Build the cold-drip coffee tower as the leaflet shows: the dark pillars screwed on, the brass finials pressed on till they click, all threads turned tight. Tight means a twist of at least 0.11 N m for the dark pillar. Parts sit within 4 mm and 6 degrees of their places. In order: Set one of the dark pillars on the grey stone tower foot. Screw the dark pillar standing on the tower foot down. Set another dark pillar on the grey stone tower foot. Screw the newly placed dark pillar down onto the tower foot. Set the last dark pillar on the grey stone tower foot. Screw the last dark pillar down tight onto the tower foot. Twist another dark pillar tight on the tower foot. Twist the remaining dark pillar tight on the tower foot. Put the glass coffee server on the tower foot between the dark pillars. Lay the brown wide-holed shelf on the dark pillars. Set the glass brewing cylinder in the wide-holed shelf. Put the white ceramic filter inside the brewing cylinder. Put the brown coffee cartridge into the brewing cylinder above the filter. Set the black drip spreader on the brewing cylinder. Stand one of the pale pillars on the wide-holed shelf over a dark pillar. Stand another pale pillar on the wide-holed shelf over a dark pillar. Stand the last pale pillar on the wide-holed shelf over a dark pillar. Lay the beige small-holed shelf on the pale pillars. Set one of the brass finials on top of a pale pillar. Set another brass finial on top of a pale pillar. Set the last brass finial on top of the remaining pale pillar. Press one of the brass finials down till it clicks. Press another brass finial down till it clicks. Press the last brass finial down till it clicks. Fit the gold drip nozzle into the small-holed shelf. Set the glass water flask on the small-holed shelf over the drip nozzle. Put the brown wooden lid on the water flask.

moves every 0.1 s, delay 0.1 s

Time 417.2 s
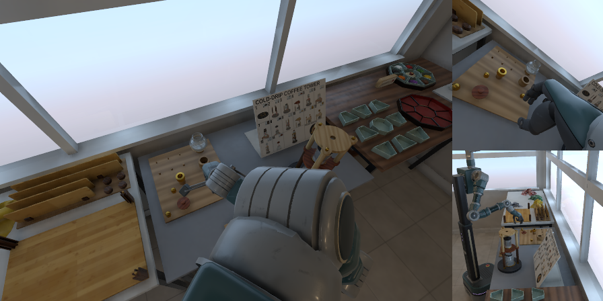C553 R485663336501600500468500595037t515521625i524572625m506573626r490540566l479539559e562625268 E439553

R452526486500494501500
R452525485500494501500e473511516
R453525485500494500500e474509520
R454526487500494500500e469510514
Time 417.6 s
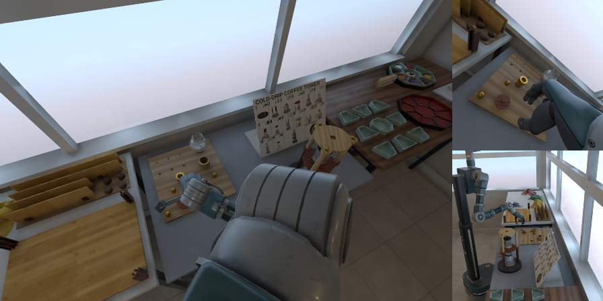C553 R465674331501600501459499591037t515521625i524572625m506573626r490540566l479539559e550631272 E439553

R454527487500495500500e469508515
R458528487500495500500e471506515
R468527491501496500500e475505508
R480523493500498501500e484503504
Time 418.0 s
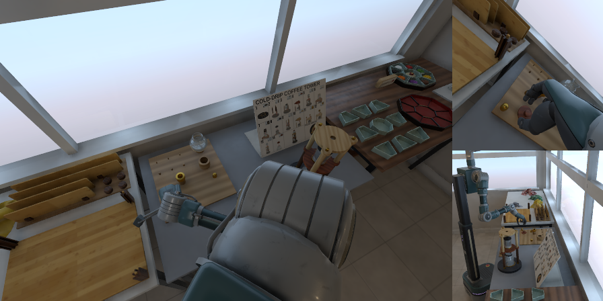C553 R446686326502600501452500588037t515521625i524572625m506573626r490540566l479539559e537634279 E439553

R491515496500499501500e494501506
R498507498e499500505
hold
hold
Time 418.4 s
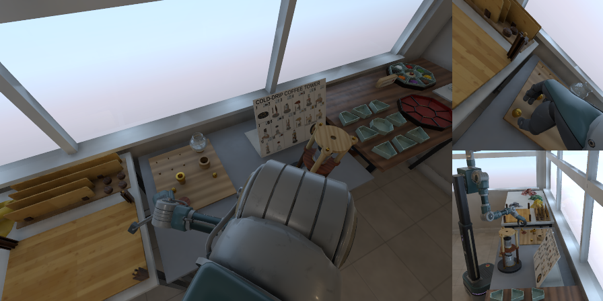C553 R441693325501600501450499587037t515521625i524572625m506573626r490540566l479539559e533635281 E439553

hold
hold
R501499499
R502499499
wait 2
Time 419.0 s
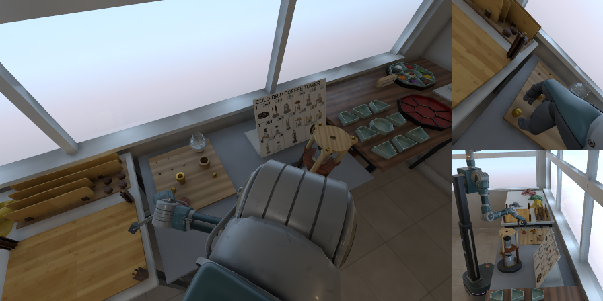C553 R441693325501600501450499587037t515521625i524572625m506573626r490540566l479539559e533635281 E439553

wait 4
R501504498t500507499i500496500m500494499
R501510498
R500516498t500506500i500496500m500494500
R500518498t500504500i500496500m500495500
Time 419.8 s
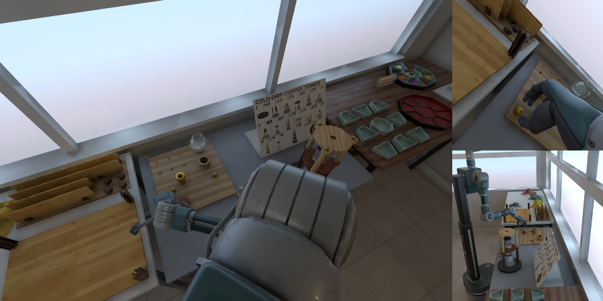C553 R441696324501600501450499586027t515526624i524569625m506568625r490540566l479539559e533635280 E439553

R500516498t500503500i500496500m500496500
R500512499t500504500i500496500m500495500
R500506500t500504500i500496500m500495500
Rt500504500i500496500m500495500
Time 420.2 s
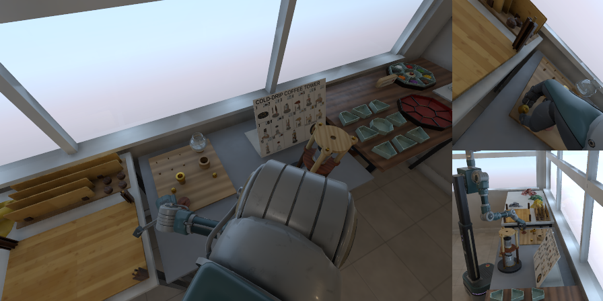C553 R441702324501600501450499586019t515530624i524565625m506562625r490540566l479539559e531636279 E439553

Rt500499500i500496500m500501500
Rt500504499i500499500m500498499
Rt501511497i499497499m499495498r500500498l500500499
Rt502517495i499495498m499492497r500500497l500500497
